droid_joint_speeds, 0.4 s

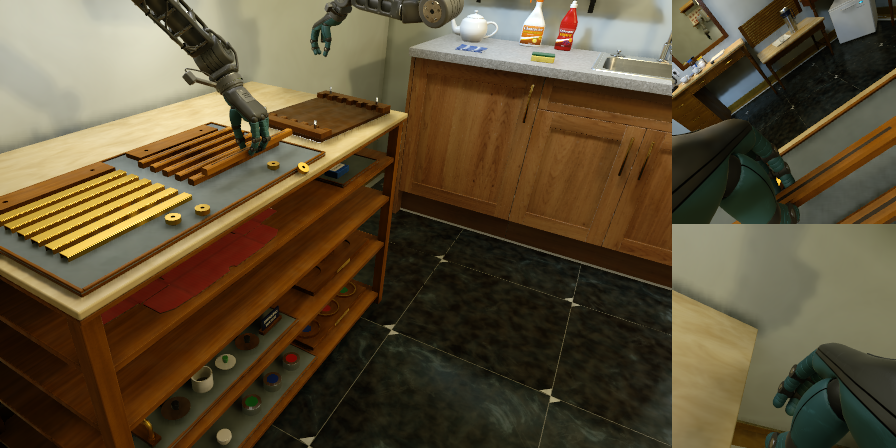R joints -31 16 3 126 11 -58 8, 364 -292 974, 0 0 -100, 100 0 0, 26, tips 15 27 124, 24 67 125, 6 67 125, -10 40 66. L joints -26 73 -62 121 -129 52 65, -70 307 878, -1 1 -100, 96 30 -1, 14, tips 14 -31 125, 22 -60 125, 3 -60 123, -10 -40 66. Torso joints 579. Base. Camera -983 887 1295, 62 -60 -50, -67 -74 5

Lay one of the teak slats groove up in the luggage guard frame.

[0.00, 0.00, 0.00, 0.00, 0.00, 0.00, 0.00, 0.73, 0.000, 0.000, 0.000, 0.000, 0.000, 0.000, 0.000, 0.000, 0.000, 0.000, 0.000, 0.000, 0.25, -0.32, 0.09, 0.27, -0.04, 0.64, 0.27, 1.00, 0.000, 0.000, 0.000, 0.000, 0.000, 0.000, 0.000, 0.000, 0.000, 0.000, 0.000, 0.000, 0.000, 0.000, 0.000, 0.000]
